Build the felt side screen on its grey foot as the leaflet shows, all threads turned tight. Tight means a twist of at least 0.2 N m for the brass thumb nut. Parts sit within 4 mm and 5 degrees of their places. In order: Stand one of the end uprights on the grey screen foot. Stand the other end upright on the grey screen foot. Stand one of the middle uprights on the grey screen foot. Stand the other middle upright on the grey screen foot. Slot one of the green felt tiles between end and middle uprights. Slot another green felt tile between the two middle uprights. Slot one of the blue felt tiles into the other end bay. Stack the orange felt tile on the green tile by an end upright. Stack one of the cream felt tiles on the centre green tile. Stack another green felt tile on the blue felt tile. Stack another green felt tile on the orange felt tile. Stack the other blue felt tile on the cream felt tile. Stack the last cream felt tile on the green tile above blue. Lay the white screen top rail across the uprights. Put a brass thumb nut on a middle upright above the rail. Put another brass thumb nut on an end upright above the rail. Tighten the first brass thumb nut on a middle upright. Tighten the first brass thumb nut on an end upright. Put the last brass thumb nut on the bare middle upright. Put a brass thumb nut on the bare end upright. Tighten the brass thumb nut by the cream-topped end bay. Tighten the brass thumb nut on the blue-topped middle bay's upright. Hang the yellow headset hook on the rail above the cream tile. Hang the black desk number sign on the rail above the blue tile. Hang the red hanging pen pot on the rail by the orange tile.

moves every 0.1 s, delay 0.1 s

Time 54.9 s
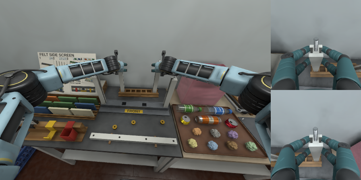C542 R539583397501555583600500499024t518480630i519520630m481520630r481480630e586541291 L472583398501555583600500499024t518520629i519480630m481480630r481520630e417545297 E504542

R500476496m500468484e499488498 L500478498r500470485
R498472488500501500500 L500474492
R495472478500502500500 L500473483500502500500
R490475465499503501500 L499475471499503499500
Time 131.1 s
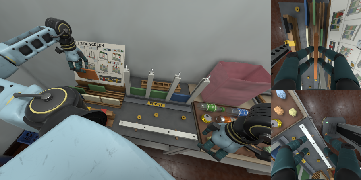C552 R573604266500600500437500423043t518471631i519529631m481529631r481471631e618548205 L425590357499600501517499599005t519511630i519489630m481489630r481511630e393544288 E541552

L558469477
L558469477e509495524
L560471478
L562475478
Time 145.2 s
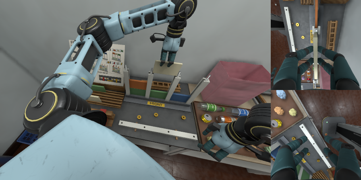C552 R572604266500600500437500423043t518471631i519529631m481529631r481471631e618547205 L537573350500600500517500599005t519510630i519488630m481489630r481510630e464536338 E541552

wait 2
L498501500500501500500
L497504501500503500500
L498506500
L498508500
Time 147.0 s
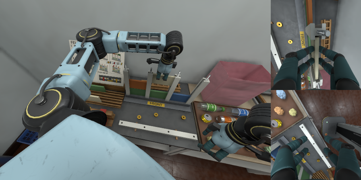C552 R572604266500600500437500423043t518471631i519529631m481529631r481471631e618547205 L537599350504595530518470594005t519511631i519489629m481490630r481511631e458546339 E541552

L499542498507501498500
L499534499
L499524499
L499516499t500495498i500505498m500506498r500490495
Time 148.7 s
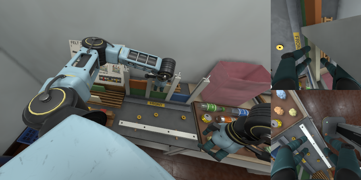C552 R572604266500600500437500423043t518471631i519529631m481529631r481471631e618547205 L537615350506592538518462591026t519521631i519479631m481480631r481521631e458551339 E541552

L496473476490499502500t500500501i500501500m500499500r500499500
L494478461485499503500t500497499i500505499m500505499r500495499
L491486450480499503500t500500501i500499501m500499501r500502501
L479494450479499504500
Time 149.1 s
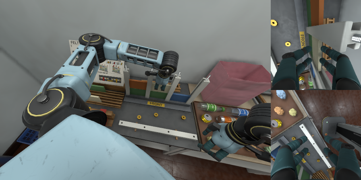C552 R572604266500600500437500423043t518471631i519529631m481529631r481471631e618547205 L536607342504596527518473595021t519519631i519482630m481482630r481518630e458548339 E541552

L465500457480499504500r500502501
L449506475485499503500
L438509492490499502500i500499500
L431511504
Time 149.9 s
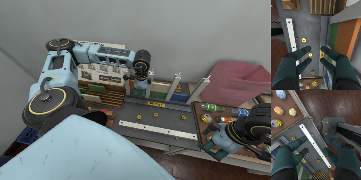C552 R572604266500600500437500423043t518471631i519529631m481529631r481471631e618547205 L501611332501600503517497599022t519519632i519481631m481481631r481519631e422551328 E541552

L429512511498500501500
L429512512
L430512514498500502500
L431513518e465494452
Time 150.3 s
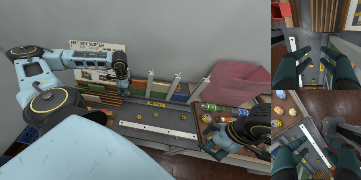C552 R572604266500600500437500423043t518471631i519529631m481529631r481471631e618547205 L478616336501600501517499599022t519519632i519481631m481481631r481519631e404549311 E541552

L433514523e472496457
L436515529e481498466
L439515533e488498476
L440516536e493498485
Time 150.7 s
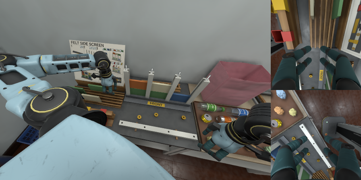C552 R572604266500600500437500423043t518471631i519529631m481529631r481471631e618547205 L456621344501600500517500599022t519519632i519481631m481481631r481519631e396548299 E541552

L441515538e496498491
L441515539e499500498
L442515539e502502505
L444514538e503503508
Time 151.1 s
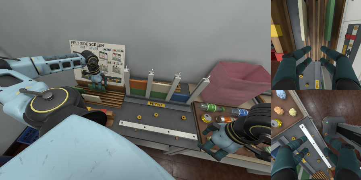C552 R572604266500600500437500423043t518471631i519529631m481529631r481471631e618547205 L437626356500600499517501599022t519519632i519481631m481481631r481519631e396547297 E541552

L449513534e505503511
L460510527e504503511
L472507519
L485504511
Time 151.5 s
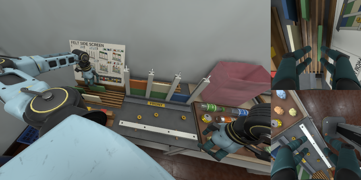C552 R573604266500600500437500423043t518471631i519529631m481529631r481471631e618547205 L421631367500600499517501599022t519519632i519481631m481481631r481519631e397549300 E541552

L493503505
L498502501
hold
hold
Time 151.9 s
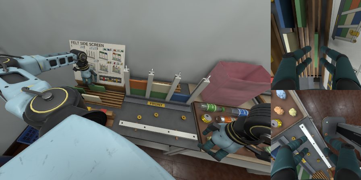C552 R573604266500600500437500423043t518471631i519529631m481529631r481471631e618547205 L418632369500600500517500599022t519519632i519481631m481481631r481519631e397549301 E541552

hold
L501503499
L501508499
L501515499
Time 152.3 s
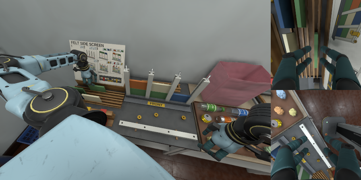C552 R573604266500600500437500423043t518471631i519529631m481529631r481471631e618547205 L418633369500600500517500599022t519519632i519481631m481481631r481519631e398549301 E541552

L501520499t500498500i500501500m500502500r500498500
L500522498i500502500
L500520499t500494500i500505500m500506500r500495500
L500517498t500494500i500505500r500495500
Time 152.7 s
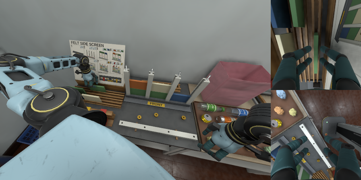C552 R573604266500600500437500423043t518471631i519529631m481529631r481471631e618547205 L418640369500600500517500599018t519517632i519482631m481483631r481517631e399549304 E541552

L500514499t500494500i500505500m500506500r500495500
Li500505500m500505500r500495500
Lt500497499i500503499m500504499r500496499
Lt500494497i500507497m500508497r500492497
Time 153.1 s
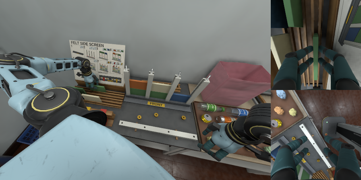C552 R573604266500600500437500423043t518471631i519529631m481529631r481471631e618547205 L418644369500600500517500599009t519512632i519487631m481487632r481513631e400550306 E541552

Lt500491496i500511495m500512494r500489495
Lm500511495
Lm500511495
Li500511495r500490495
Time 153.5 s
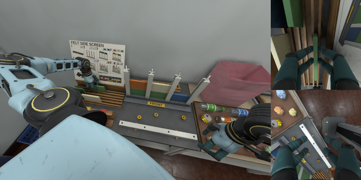C552 R573604266500600500437500423043t518471631i519529631m481529631r481471631e618547205 L418644369500600500517500599005t519510630i519488630m481489630r481511630e400550306 E541552

Lm500511495
Lr500490496
hold
hold
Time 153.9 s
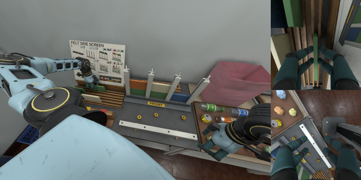C552 R573604266500600500437500423043t518471631i519529631m481529631r481471631e618547205 L418644369500600500517500599005t519510630i519489630m481489630r481511630e400550306 E541552

L500492498
L501483498
L501467498
L501453499e490497483
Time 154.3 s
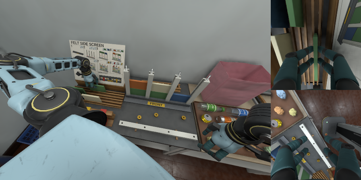C552 R573604266500600500437500423043t518471631i519529631m481529631r481471631e618547205 L418639369500600500517500599005t519510630i519489630m481489630r481511630e399549303 E541552

L501441498e491499481
L504434496
L512433491
L521435485
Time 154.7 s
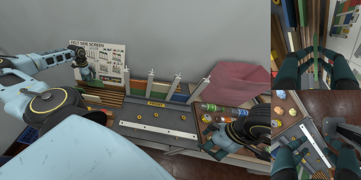C552 R573604266500600500437500423043t518471631i519529631m481529631r481471631e618547205 L420619368500600501517499599005t519510630i519489630m481489630r481511630e396548297 E541552

L531440478
L538445473e497500493
L542448470
L543449469
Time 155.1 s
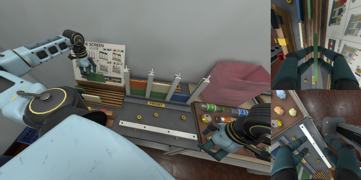C552 R573604266500600500437500423043t518471631i519529631m481529631r481471631e618547205 L431601361499600501517499599005t519510630i519489630m481489630r481511630e394547293 E541552

L543450469499501500500
L544451469
L548454470
L552458472
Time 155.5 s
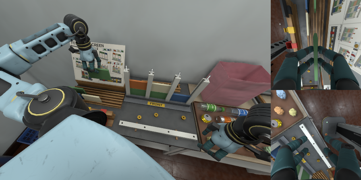C552 R572605266500600500437500423043t518471631i519529631m481529631r481471631e618547205 L446585352499600501517499598005t519510630i519489630m481489630r481511630e396547297 E541552

L558467474
L564476477
L568486480
L570492482
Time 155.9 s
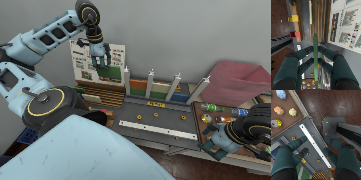C552 R572604266500600500437500423043t518471631i519529631m481529631r481471631e618547205 L465576345499600501518499598005t519510630i519489630m481489630r481511630e403546310 E541552

L572496484
L572497484
L572498484e558498543
L572499484
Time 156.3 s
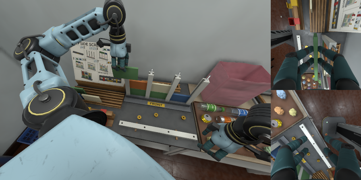C552 R572604266500600500437500423043t518471631i519529631m481529631r481471631e618547205 L489575341499600500518500598005t519510630i519489630m481489630r481511630e419546326 E541552

L573498485
L573498484
L573498484e568488520
L572499484e566483513
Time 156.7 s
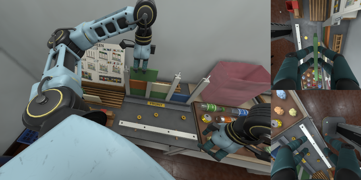C552 R572604266500600500437500423043t518471631i519529631m481529631r481471631e618547205 L512574337499600500518500598005t519510630i519489630m481489630r481511630e441544337 E541552

L572498484e565478506
L571498485e566483501
L572498485e569485495
L572499485
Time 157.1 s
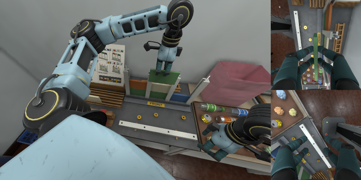C552 R572604266500600500437500423043t518471631i519529631m481529631r481471631e618547205 L536573333498600500518501598005t519510630i519489630m481489630r481511630e463538338 E541552

L572499485
L570499486
L564499491
L555499498
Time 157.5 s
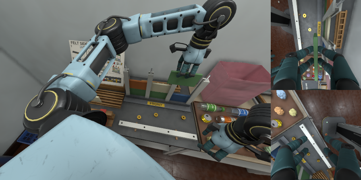C552 R572604266500600500437500423043t518471631i519529631m481529631r481471631e617547205 L559573330498600499518501598005t519510630i519489630m481489630r481511630e485535332 E541552

L543499510
L533500522
L523500529
L516500531
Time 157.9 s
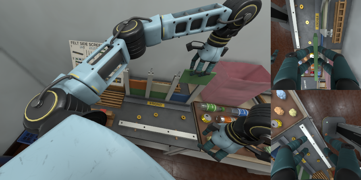C552 R572604266500600500437500423043t518471631i519529631m481529631r481471631e617547205 L571573335498600499518501598005t519510630i519489630m481489630r481511630e498534325 E541552

L510500528
L505500522
L502501514
hold
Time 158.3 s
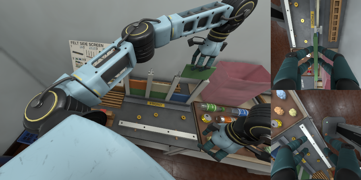C552 R572604266500600500437500423043t518471631i519529631m481529631r481471631e617547205 L574573343499600499518501598005t519510630i519489630m481489630r481511630e503534321 E541552

L499501502
L499501500
hold
hold
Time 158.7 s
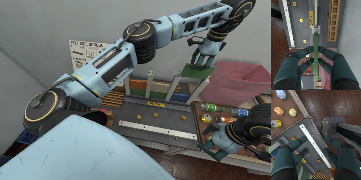C552 R572604266500600500437500423043t518471631i519529631m481529631r481471631e617547205 L575573344499600500518500598005t519510630i519489630m481489630r481511630e503534320 E541552

L498500499
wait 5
L497499499
hold
hold
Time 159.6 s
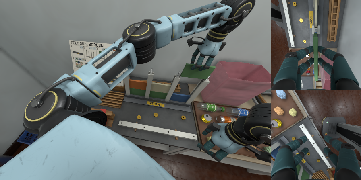C552 R572604266500600500437500423043t518471631i519529631m481529631r481471631e617547205 L574573344499600500518500598005t519510630i519489630m481489630r481511630e503534321 E541552

L497500500
hold
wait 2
L497501499501501499500
L495504499
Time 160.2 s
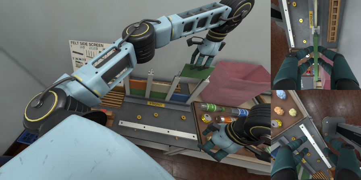C552 R572604266500600500437500423043t518471631i519529631m481529631r481471631e617547205 L574574344499600500518500598005t519510630i519489630m481489630r481511630e502534321 E541552

L495506500501501499500
L497508500
L498510500
L498512499
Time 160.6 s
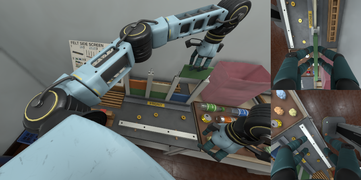C552 R572604266500600500437500423043t518471631i519529631m481529631r481471631e617547205 L573576344500600501519499598005t519510630i519489630m481489630r481511630e501535323 E541552

L498514499
L498517499501500500500
L498524498505500499500i500510496m500510496r500490495
L498531498509500498500
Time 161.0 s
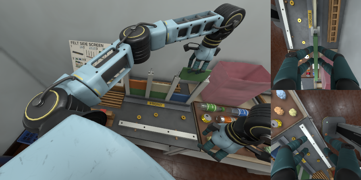C552 R572604266500600500437500423043t518471631i519529631m481529631r481471631e617547205 L573581344500600502519498598005t519510630i519489630m481489630r481511630e499538325 E541552

L498536497515500497500
L498538497518500496500
L498540496521501496500
L498540496521501496500
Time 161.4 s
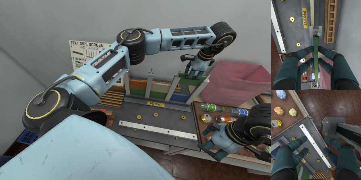C552 R572604266500600500437500423043t518471631i519529631m481529631r481471631e617547205 L573593344503598519518481596005t519510631i519489630m481490630r481511630e495542329 E541552

L498544497517500496500
L498547498511500497500i500508497r500489495
L498542499
L498534499
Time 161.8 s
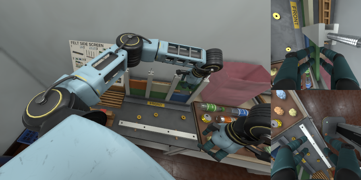C552 R572604266500600500437500423043t518471631i519529631m481529631r481471631e617547205 L573608344506593536518463591005t519511631i519490629m481490629r481512630e494547330 E541552

L499523499t500492496i500507498m500508497r500488495
L499515500501500500500t500494497i500505498m500506498r500491496
Lt500498499i500502499m500502499r500497499
Lt500501500i500499500m500499500r500501500
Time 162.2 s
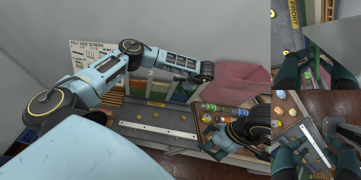C552 R572604266500600500437500423043t518471631i519529631m481529631r481471631e617547205 L573616344506593537518462591005t519511631i519490629m481490629r481512631e495550329 E541552

Lt500503500i500496500m500497500r500503500
Lt500504500i500495501m500495501r500504500
Lt500509499i500489501m500490501r500508499
Lt500508500i500490502m500488501r500508500
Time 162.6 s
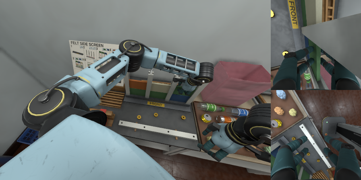C552 R572604266500600500437500423043t518471631i519529631m481529631r481471631e617547205 L573616344506593537518462591013t519515631i519486629m481487630r481516631e495550329 E541552

Lt500505500i500495501m500493501r500504500
hold
hold
hold
hold
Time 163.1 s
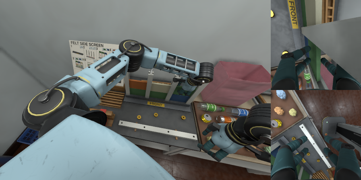C552 R572604266500600500437500423043t518471631i519529631m481529631r481471631e617547205 L573616344506592538518462591026t519522631i519479631m481479631r481521631e495550329 E541552

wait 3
L499493500
L499485498499500500500t500499500
L498477489496500500500t500496499i500505499m500506499r500494499
L496473477491499501500t500499500i500499500m500500501r500500501
